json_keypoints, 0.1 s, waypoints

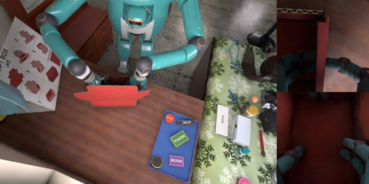R 528 -141 41, -3 47 -88, 99 14 4, 69, tips 0 -44 145, 12 45 146, -12 40 147. L 506 4 24, 2 -14 -99, -9 99 -14, 9, tips 0 12 126, 12 -14 130, -12 -14 130. Base. Camera 966 -9 796, -51 4 -86, -3 100 6
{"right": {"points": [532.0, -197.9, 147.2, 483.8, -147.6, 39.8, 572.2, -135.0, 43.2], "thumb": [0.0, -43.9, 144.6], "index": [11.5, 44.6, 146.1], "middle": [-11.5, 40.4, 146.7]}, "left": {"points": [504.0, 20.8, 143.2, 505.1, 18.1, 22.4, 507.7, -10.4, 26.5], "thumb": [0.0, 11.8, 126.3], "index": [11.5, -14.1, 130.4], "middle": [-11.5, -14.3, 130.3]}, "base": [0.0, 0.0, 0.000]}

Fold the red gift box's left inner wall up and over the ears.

{"right": {"points": [534.0, -209.1, 186.4, 479.5, -138.3, 92.9, 574.5, -123.4, 98.4], "thumb": [0.0, -48.3, 145.2], "index": [11.5, 47.4, 146.5], "middle": [-11.5, 47.1, 146.8]}, "left": {"points": [504.4, 19.8, 143.0, 505.4, 13.0, 22.8, 507.1, -6.7, 25.6], "thumb": [0.0, -1.2, 119.2], "index": [11.5, 0.6, 122.5], "middle": [-11.5, -0.5, 122.5]}, "base": [-0.1, -0.2, 0.000]}
